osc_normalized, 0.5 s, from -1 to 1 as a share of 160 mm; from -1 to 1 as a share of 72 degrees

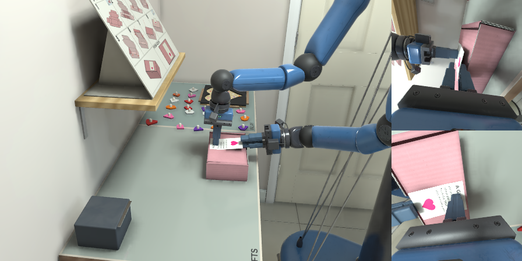R 550 -30 78, 6 0 -100, 100 -2 6, 0. L 451 -23 82, 99 -1 -14, -14 1 -99, 14. Base. Camera 556 1086 704, 5 -88 -47, -100 -6 1

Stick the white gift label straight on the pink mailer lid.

[-0.072, 0.006, 0.100, 0.000, 0.000, 0.000, 1.00, -0.085, 0.229, 0.056, 0.000, 0.011, 0.019, 0.70, 0.000, 0.000, 0.000]
